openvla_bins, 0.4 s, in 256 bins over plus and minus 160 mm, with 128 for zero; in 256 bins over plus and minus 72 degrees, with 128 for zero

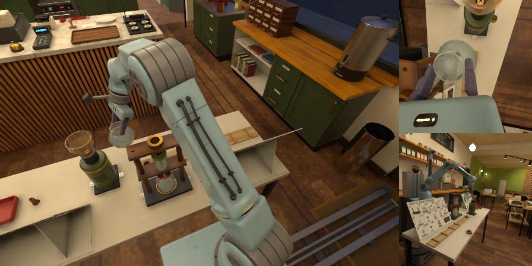R -307 -39 699, -35 82 45, -65 -56 52, 55. Base. Camera 820, 0 -67 -74

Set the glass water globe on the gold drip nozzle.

145 83 71 128 158 161 163 128 128 128
